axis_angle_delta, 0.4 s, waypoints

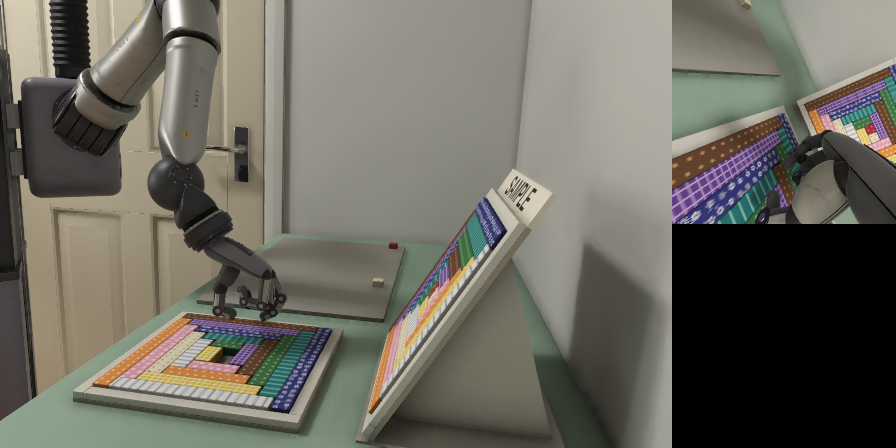R 225 -532 40, -9 -13 -99, 91 -42 -3, 18, tips 14 18 91, 14 60 92, 5 37 62, -8 34 55. Base. Camera 18 -1165 302, 46 87 -19, 89 -46 3

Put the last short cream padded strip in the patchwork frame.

position: 11.8 5.8 0.1; rotation: 0.14 0.00 0.99 27.9; gripper: 1.7; thumb: 0.0 0.0 0.0; index: 0.0 0.0 0.0; middle: 0.0 0.0 0.1; ring: 0.0 0.0 0.0
base: 0.0 0.0 0.0
